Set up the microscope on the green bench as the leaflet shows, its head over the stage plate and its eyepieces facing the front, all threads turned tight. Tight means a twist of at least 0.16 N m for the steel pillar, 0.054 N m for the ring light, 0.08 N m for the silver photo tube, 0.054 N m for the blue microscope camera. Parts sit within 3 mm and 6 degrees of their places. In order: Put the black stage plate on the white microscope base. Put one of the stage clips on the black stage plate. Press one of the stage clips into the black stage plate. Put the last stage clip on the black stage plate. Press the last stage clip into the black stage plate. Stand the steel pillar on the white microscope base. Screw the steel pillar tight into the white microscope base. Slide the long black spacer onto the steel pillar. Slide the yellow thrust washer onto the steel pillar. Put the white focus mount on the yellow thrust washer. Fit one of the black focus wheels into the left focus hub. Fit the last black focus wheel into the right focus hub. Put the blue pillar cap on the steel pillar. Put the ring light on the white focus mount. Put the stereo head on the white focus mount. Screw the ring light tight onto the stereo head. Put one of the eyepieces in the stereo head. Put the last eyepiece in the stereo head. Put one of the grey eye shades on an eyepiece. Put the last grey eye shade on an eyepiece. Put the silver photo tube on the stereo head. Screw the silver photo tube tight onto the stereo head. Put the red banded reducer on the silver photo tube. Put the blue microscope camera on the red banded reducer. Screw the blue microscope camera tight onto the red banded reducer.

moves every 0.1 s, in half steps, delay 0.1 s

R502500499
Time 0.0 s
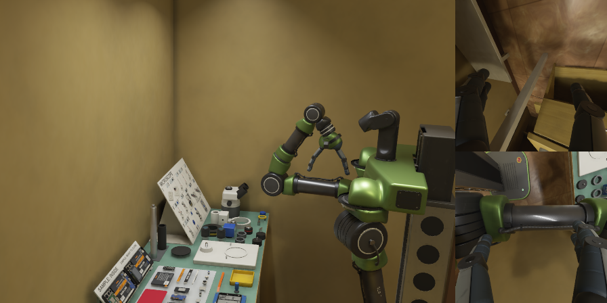C513 R606618666500600500406500533126t500425646i512574647m488574647e556639687 L540767511457588479587533463126t500575645i512426647m488426647e632721550

L499512504498500499500
L496532513494498498500
L496562528490498497500
L497592541487496494500
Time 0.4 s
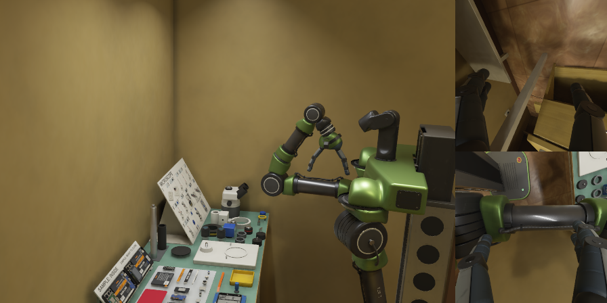C513 R606618666500600500406500533126t500425646i512574647m488574647e556639687 L539771513458588476587532463126t500575645i512426647m488426647e632721548

L508616552488496492500
L522630561490496493500
L545632561
L565630556500500500500
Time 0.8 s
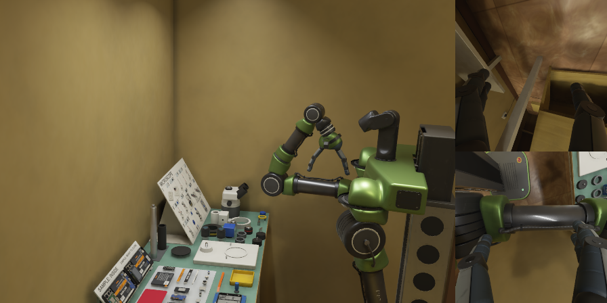C513 R606618666500600500406500533126t500425646i512574647m488574647e556639687 L542792523462587469589525463126t500575645i512426647m488426647e632721542

L580620546507502504500
L586610535513504506500
L576588524517504507500
L562566516515504506500
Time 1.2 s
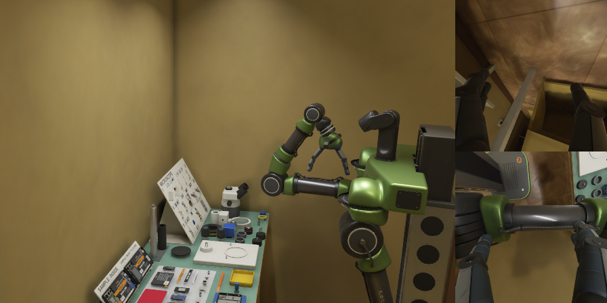C513 R606618666500600500406500533126t500425646i512574647m488574647e556639687 L555812529459587474588530463126t500575645i512426647m488426647e638719537

L541540510511504505500
hold
L508508502
hold
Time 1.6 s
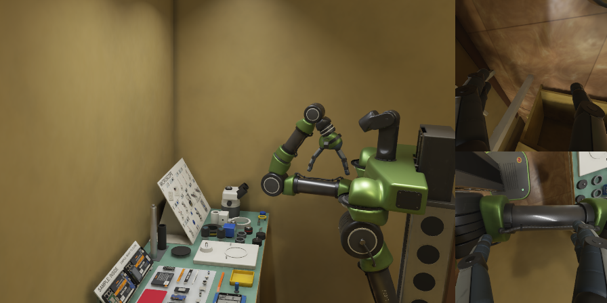C513 R606618666500600500406500533126t500425646i512574647m488574647e556639687 L560817531457588478586533463126t500575645i512426647m488426647e642717537

L500500500
hold
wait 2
R502496499 L500496500
R502488499e500490500 L500490500e499490502
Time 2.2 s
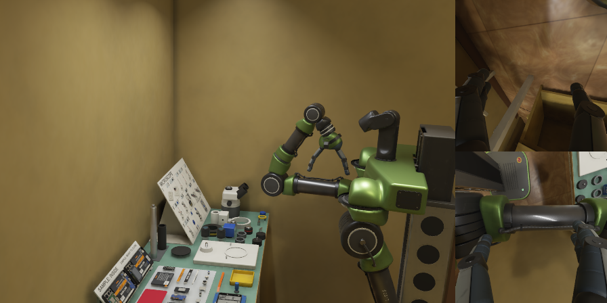C513 R606618666500600500406500533126t500425646i512574647m488574647e556639687 L560817531457588478587533463126t500575645i512426647m488426647e642718537

R502478499e500480500 L500480500e499480502
R502468501e500468500 L501468498e499466502
R502458501e500460500 L501456498e499456502
R502446501e500448500 L502446501e502448501
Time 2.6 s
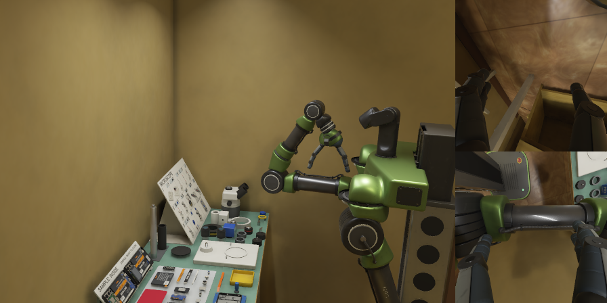C513 R606612666500600500406500533126t500425646i512574647m488574647e556635687 L560811531457588479587533463126t500575645i512426647m488426647e642713537

R502436499e498436499 L502436501e504444499
R502436499e498436499 L502436501e504444499
R502438499e498438499 L500438500e504446501
R502446499e500446500 L500446500e499448502
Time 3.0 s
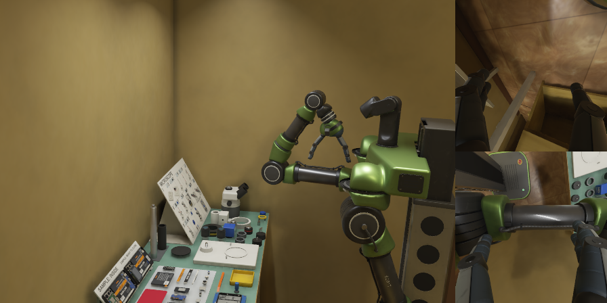C513 R606602666500600500406500533126t500425646i512574647m488574647e556624687 L560801531457588479587533463126t500575645i512426647m488426647e642704537

R502446499e500448500 L500448500e499448502
R502446499e500448500 L500448500e499448502
R501448498e500450500 L500448500e499448502
R501446498e500448500 L500446500e499448502
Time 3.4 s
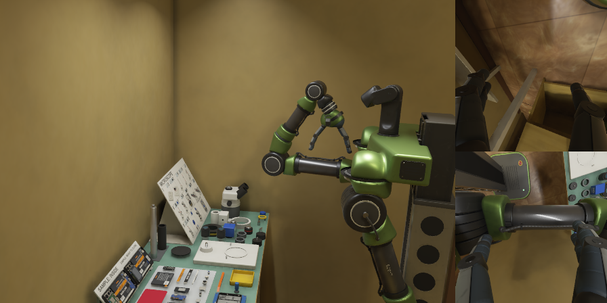C513 R606593666500600500406500533126t500425646i512574647m488574647e556615687 L560793531457588479587533463126t500575645i512426647m488426647e642695537

R502448499e500450500 L501448498e499448502
R502448499e500450500 L501448498e499448502
R502448499e500450500 L502448499e499448502
R502448499e500450500 L502448501e500448500
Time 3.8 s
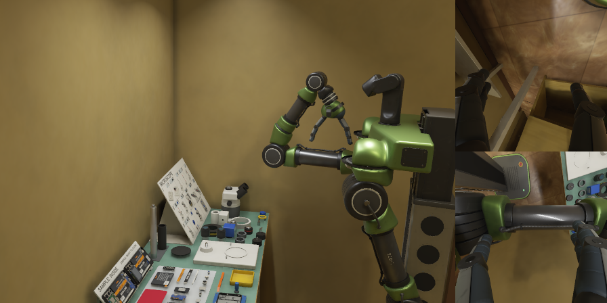C513 R606583666500600500406500533126t500425646i512574647m488574647e556606687 L560783531457588479587533463126t500575645i512426647m488426647e642686537

R502446499e500448500 L502446501e500448500
R502448499e500450500 L500448500e498448501
R502448499e500450500 L500448500e498446501
R502446499e500446500 L500444500e499446502
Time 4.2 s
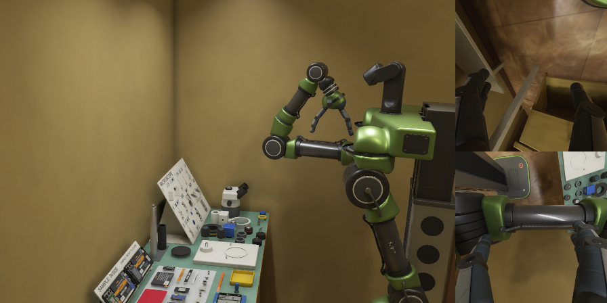C513 R606576666500600500406500533126t500425646i512574647m488574647e556597687 L560775531457588479587533463126t500575645i512426647m488426647e642677537

R502446499e500446500 L500444500e500446500
R502444499e500446500 L500444500e500446500
R502446499e500448500 L502448499e499446502
R502446499e500448500 L502448499e499446502
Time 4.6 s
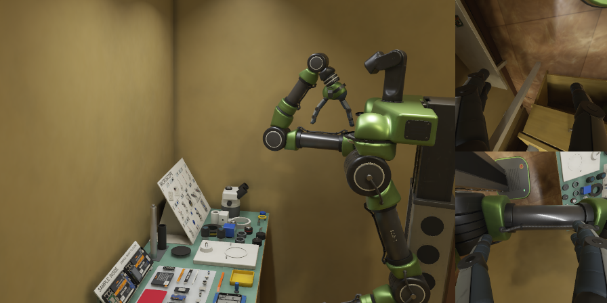C513 R606566666500600500406500533126t500425646i512574647m488574647e556588687 L560766531457588479587533463126t500575645i512426647m488426647e642668537

R502446499e500448500 L502446499e499446502
R502448499e500450500 L500448500e498446501
R502454499e500456500 L500452500e496448501
R502462499e502466501 L500462500e493454502
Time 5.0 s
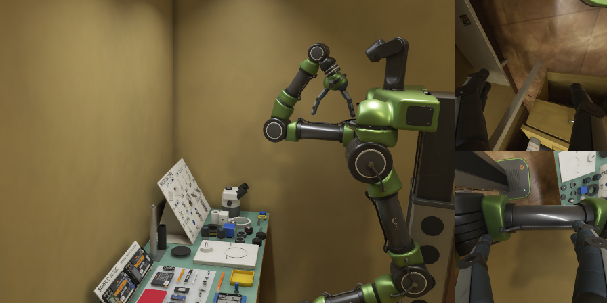C513 R606557666500600500406500533126t500425646i512574647m488574647e556579687 L560756531457588479587533463126t500575645i512426647m488426647e642659537

R502474501 L500474500e496468501
hold
hold
R502496499
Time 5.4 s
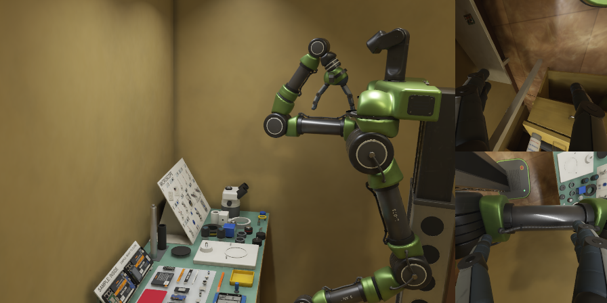C513 R606555666500600500406500533126t500425646i512574647m488574647e557577687 L560754531457588479587533463126t500575645i512426647m488426647e641655537

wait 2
L502498499
hold
R502496499 L502496499
R502490499e500492500 L500490500e499490502
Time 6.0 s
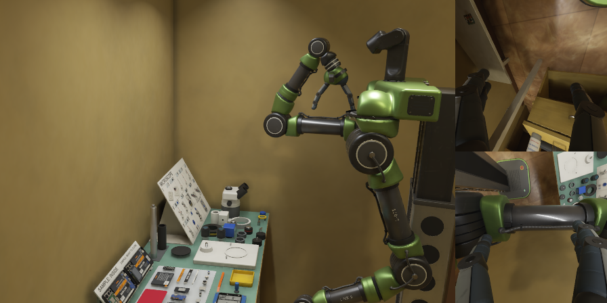C513 R606554666500600500406500533126t500425646i512574647m488574647e556576687 L560754531457588479587533463126t500575645i512426647m488426647e642654537

R502480499e500482500 L500480500e499480502
R502468499e500470500 L500468500e498468501
R502458499e500460500 L502458501e499458502
R502446499e500448500 L502446499e502450501
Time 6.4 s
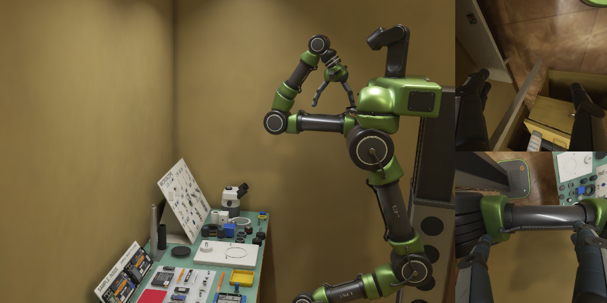C513 R606550666500600500406500533126t500425646i512574647m488574647e556572687 L560749531457588479587533463126t500575645i512426647m488426647e642650537

R502436499e498438499 L502436499e504446501
R502436499e498438499 L501436498e504446501
R502442499e500442500 L500442500e502448501
R502446499e500448500 L500446500e500448500
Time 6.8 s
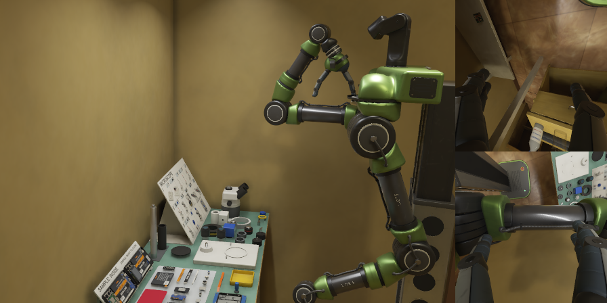C513 R606540666500600500406500533126t500425646i512574647m488574647e556561687 L560739531457588479587533463126t500575645i512426647m488426647e642641537

R502446499e500448500 L502446501e500448500
R502446499e500446500 L502446501e500448500
R502448499e500448500 L502448501e500448500
R502450499e500452500 L501450498e498448501
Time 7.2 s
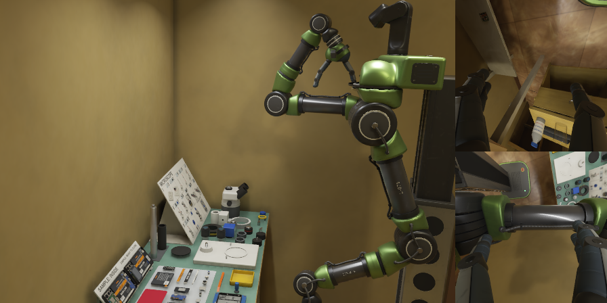C513 R606531666500600500406500533126t500425646i512574647m488574647e556552687 L560730531457588479587533463126t500575645i512426647m488426647e643632537

R502448499e500448500 L501448498e499446502
R502444499e500446500 L501444498e499446502
R502444499e500446500 L502444501e500446500
R502444499e500446500 L502444501e500446500
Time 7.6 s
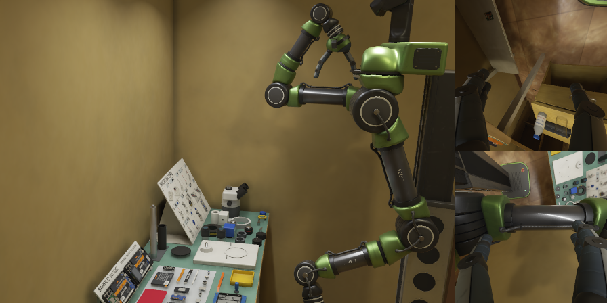C513 R606522666500600500406500533126t500425646i512574647m488574647e556543687 L560721531457588479587533463126t500575645i512426647m488426647e643623537

R502448499e500450500 L502448501e498448501
R502446499e500448500 L501448498e499448502
R502446499e500448500 L501446498e499448502
R502446499e500446500 L501446498e499448502
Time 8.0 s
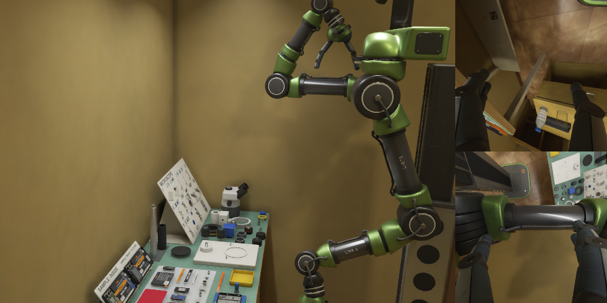C513 R606511666500600500406500533126t500425646i512574647m488574647e556534687 L560711531457588479587533463126t500575645i512426647m488426647e642614537

R504448499e500448500 L502446501e500448500
R505450497e500450500 L502450501e498448499
R505448497e500450500 L502448501e498448499
R502446499e500448500 L502448499e499448502
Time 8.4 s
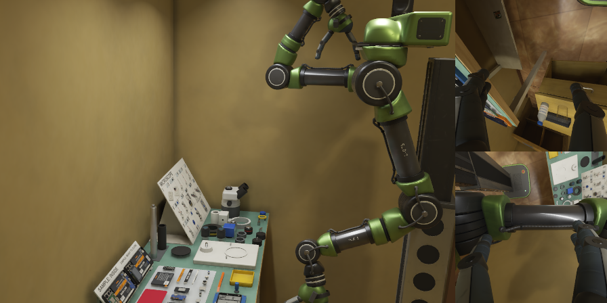C513 R606503666500600500406500533126t500425646i512574647m488574647e556526687 L560702531457588479587533463126t500575645i512426647m488426647e642605537

R502446499e500450500 L501448498e499448502
R502448499e500450500 L501448498e499448502
R502452499e501454498 L500452500e498448501
R502460499e501462498 L502458501e493450502
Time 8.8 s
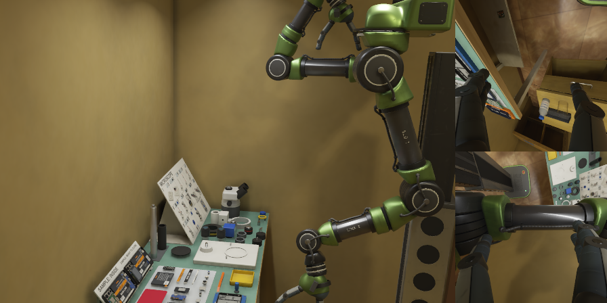C513 R606495666500600500406500533126t500425646i512574647m488574647e556517687 L560694531457588479587533463126t500575645i512426647m488426647e642596537

R502470499 L502470501e494462500
R502482499 Le496478501
hold
L501496498
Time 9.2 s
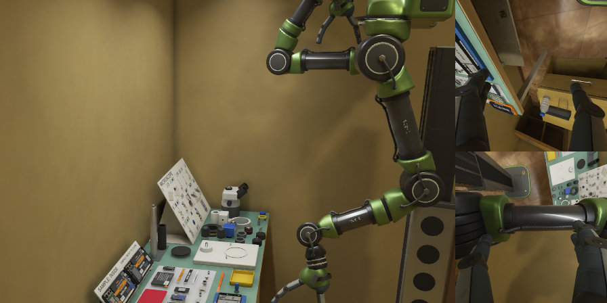C513 R606492666500600500406500533126t500425646i512574647m488574647e556513687 L560691531457588479587533463126t500575645i512426647m488426647e642591537

hold
hold
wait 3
R502500499500498500500
R502502499499496498500
